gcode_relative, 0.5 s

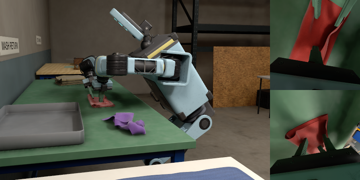R 442 -81 27, -29 43 -86, -95 0 32, 50. L 430 19 17, 7 -27 -96, -97 -23 0, 0. Base. Camera 581 1567 339, -22 -96 -17, -97 22 1

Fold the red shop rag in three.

T1 G91 G1 X0.0 Y0.0 Z0.0 A0.0 B0.0 C0.0 S50.8
T2 G91 G1 X-2.7 Y0.2 Z0.3 A0.5 B0.2 C1.3 S0.0
